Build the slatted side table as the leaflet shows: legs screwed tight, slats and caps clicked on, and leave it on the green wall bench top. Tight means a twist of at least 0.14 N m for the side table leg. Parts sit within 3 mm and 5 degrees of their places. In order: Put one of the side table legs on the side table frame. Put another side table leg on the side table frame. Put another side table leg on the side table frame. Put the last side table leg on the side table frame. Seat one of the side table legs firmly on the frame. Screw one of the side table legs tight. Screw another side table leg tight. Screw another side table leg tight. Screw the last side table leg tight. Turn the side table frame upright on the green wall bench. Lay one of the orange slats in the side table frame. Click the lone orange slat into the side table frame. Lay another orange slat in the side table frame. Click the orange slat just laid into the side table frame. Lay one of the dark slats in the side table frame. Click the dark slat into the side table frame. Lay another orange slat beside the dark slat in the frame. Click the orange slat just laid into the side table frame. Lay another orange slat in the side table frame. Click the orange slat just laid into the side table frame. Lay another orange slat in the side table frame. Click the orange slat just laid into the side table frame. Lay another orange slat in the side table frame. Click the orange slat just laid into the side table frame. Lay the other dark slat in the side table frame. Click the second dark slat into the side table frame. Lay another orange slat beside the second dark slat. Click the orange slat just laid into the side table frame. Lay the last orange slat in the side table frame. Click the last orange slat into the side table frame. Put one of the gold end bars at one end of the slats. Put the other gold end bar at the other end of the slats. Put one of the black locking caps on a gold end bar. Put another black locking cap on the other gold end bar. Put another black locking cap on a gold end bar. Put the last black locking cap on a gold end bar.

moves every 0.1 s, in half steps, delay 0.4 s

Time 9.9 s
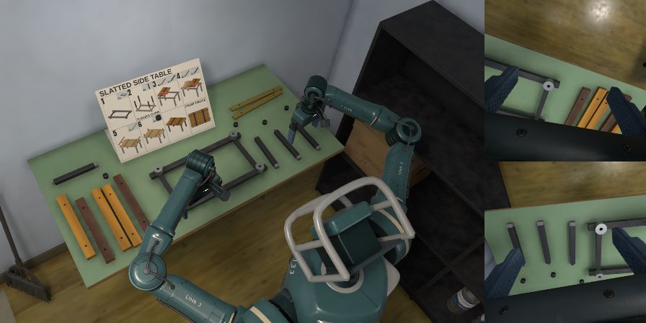C554 R568786487500600499424500435110e635747458 L482787413500600500424500435110e456751346

hold
B503500499
B511501498
B522503495
B534504493
B544505490
B553506489
B559507487
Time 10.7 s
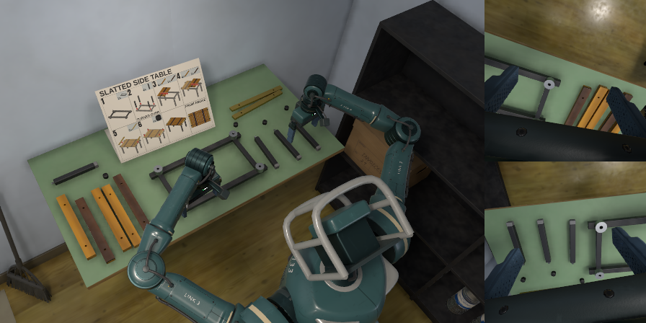C554 R567786489500600500424499436110e634747459 L481787415500600501424500435110e454751347

B565507486
B567508485
B569508485
B568508485
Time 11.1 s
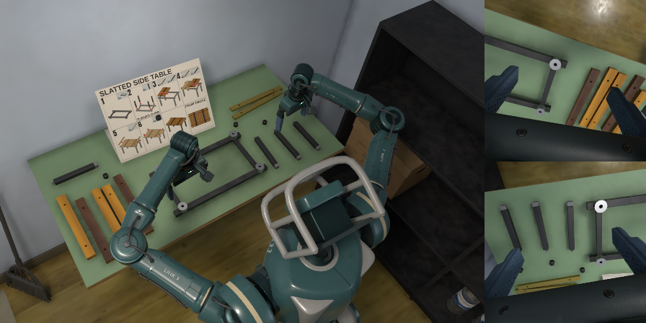C554 R557786503500600500422499438110e624747469 L469787431500600501422500437110e442751362

B565507486
B561507487
B555506488
B547505490
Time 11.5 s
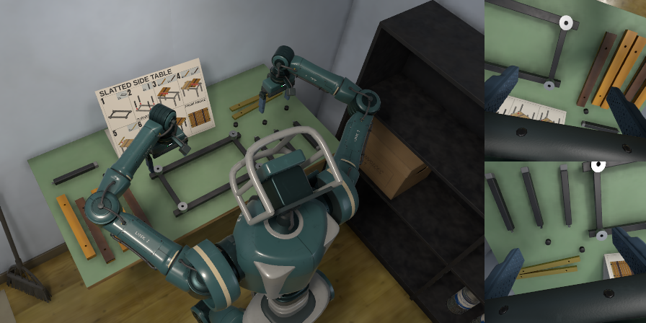C554 R543786523500600499419500441110e609747486 L452787455500600500420500441110e423751387

B537504492
B526503494
B516502496
hold
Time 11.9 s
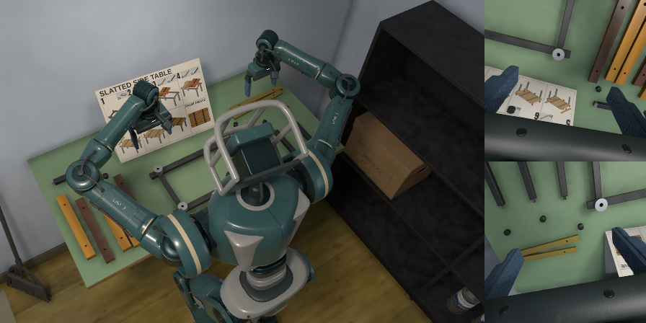C554 R532786541500600499417500444110e596747503 L438787477500600500417500444110e406751411

hold
hold
hold
hold
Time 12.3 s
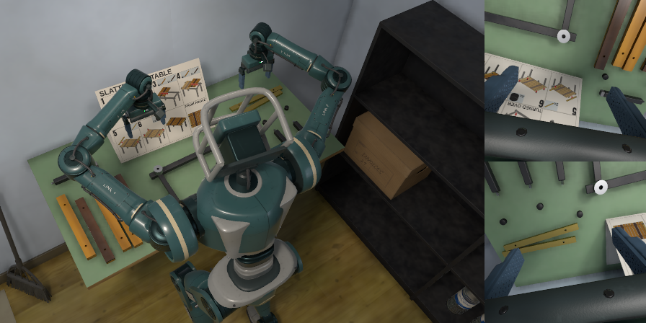C554 R527786549500600499416500446110e590747511 L433787486500600500416500445110e398751422

R519498510500522500500 L479510499500500500460e493496487
R538498518500546500500 L455520498500500500460e487492476
R548508522500566500500 L426538498500500500460e480506469
R544516521501570499500 L409554499500498500460
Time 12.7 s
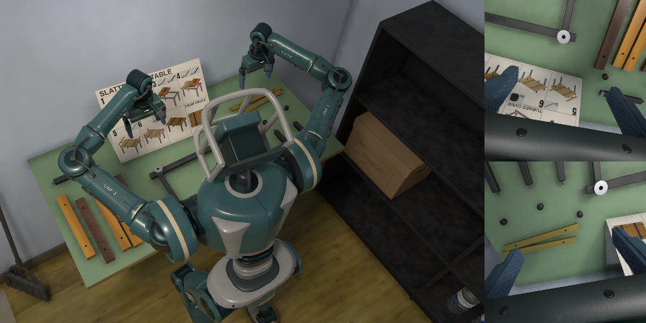C554 R528786548500600499416500446110e590747510 L433787486500600500416500445110e398751422

R533520515501554499500 L397564497499482504460
R520518508500532500500 L394568497496464510460
R510512504500514500500 L394570500493442516461
L394570500493426521500
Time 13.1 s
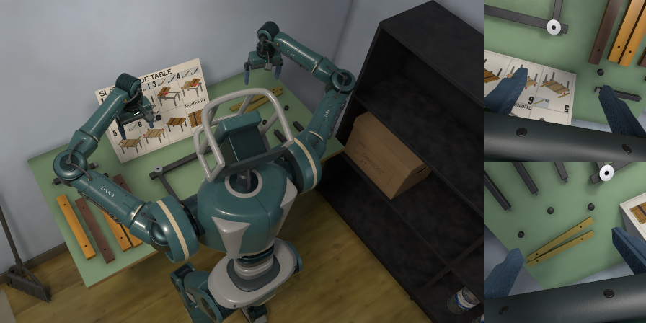C554 R535787552500600499402500478110e593748509 L422793486500600500416500445085e396751418

L392572499496414527500
L395572499499410530500
L395574499503408534500
L398574499508410535500
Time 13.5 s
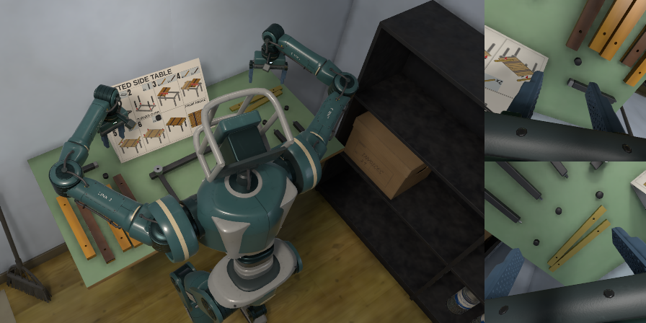C554 R539790554500600500400500499110e596750508 L400807485493600496438492422049e392757414

L404576499510418535500
L412576496510426532500
L431568494509442528500
L450558494509460522500
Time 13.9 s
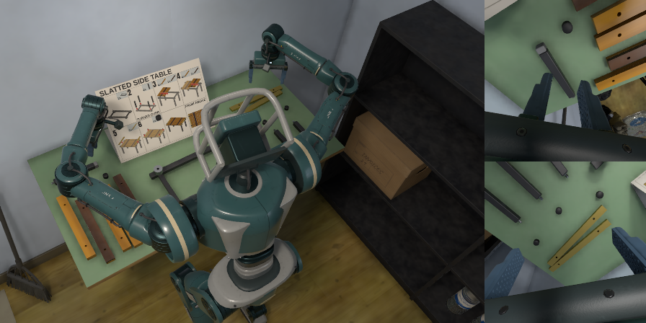C554 R539790554500600500400500499110e596750508 L378822485478596485499485401033e393763417

L473542496506478514500
L487526496503490506500
L496512499
hold
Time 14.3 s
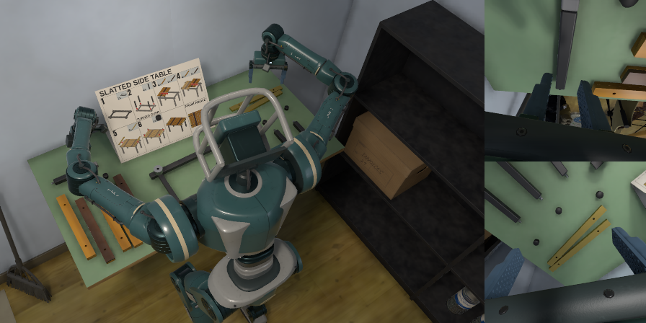C554 R539790554500600500400500499110e596750508 L361837483467592478548496412033e397771424

hold
hold
L493518496
L487534490
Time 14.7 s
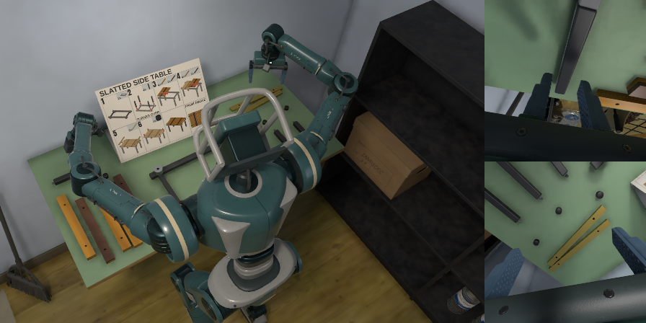C554 R539790554500600500400500499110e596750508 L358842482465591477554500416033e399775425

L486544486500498500500
L486540489
L487532490
L490524493
hold
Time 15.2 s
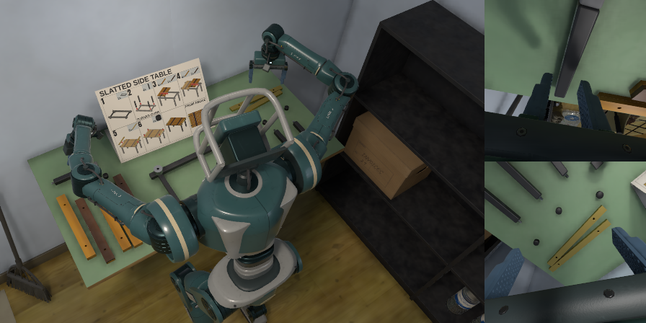C554 R539790554500600500400500499110e596750508 L357846481465591477554500416033e399777425

hold
L499500501
hold
hold
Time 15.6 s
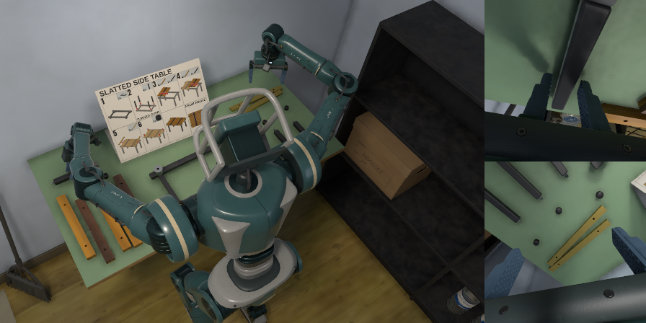C554 R539790554500600500400500499110e596750508 L354853479465591477555500416033e399780425

hold
L503500500
L501500501500500500467
L500500500
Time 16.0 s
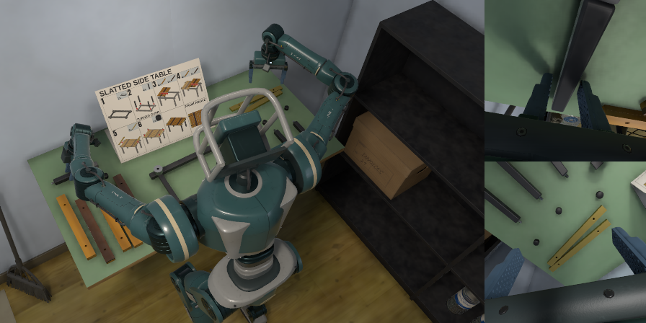C554 R539790554500600500400500499110e596750508 L354853479465591477555500416033e400781425

hold
hold
hold
hold
L501488501501500499500
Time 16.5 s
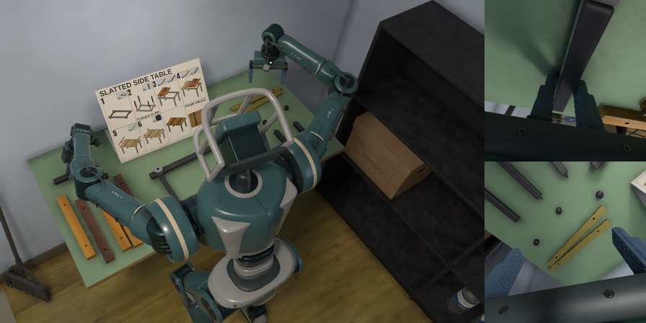C554 R539790554500600500400500499110e596750508 L354853479465591477555500416020e400781425

L504464501506500494500
L521434501511500483500
L551410502519500469500
L581402506529500456500
L603404508535498447500
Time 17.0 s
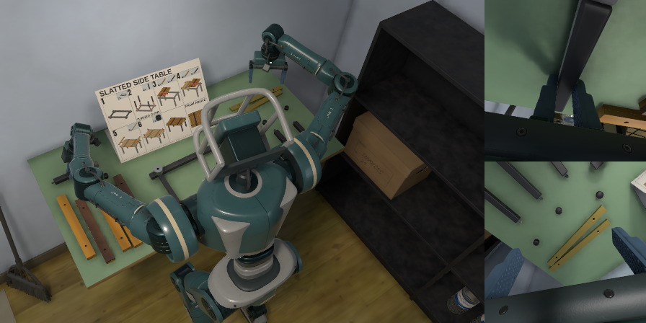C554 R539790554500600500400500499110e596750508 L354852479465591477555500416019e399780425

L618414508536500443500
L626424508536500440500
L632434508537500439500
L634442508537500439500
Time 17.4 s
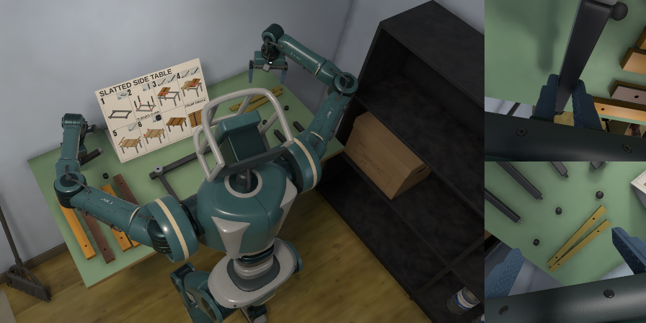C554 R539790554500600500400500499110e596750508 L366834480488599494554501416019e391772414

L639452506539500437500
L642462506539500437500
L640478505536500440500
L639496503534500444500
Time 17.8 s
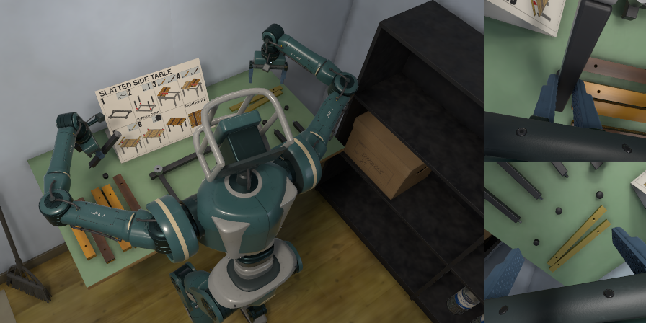C554 R539790554500600500400500499110e596750508 L393819482528594520555501416019e386771399

L620514502529500453500e508550466
L592528500522498463500e511548480
L558532500515498476500
L531530500508500486500
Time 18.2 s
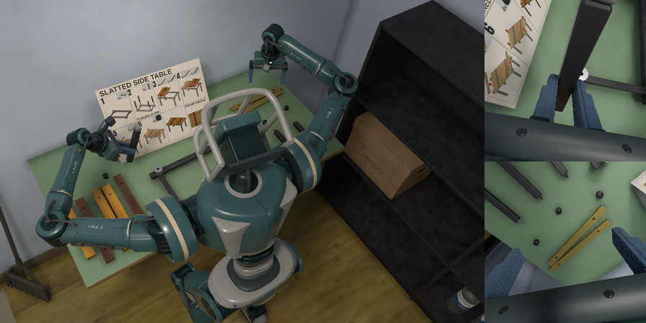C554 R539790554500600500400500499110e596750508 L421812483562566541555500416019e385779387

L511520500
L501510501501500499500
hold
L500500500
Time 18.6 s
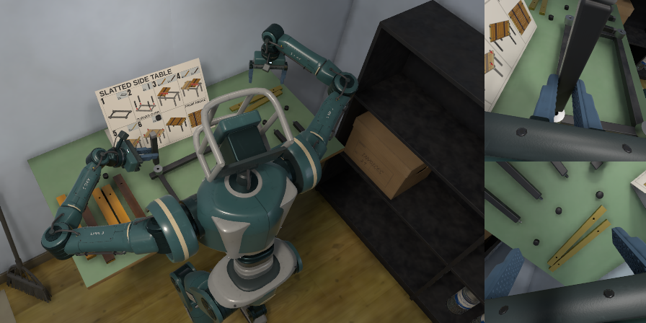C554 R539790554500600500400500499110e596750508 L438818484575544550555500417019e387789382

hold
L497500500
L494504500
L490506502
L490506502
L494506500
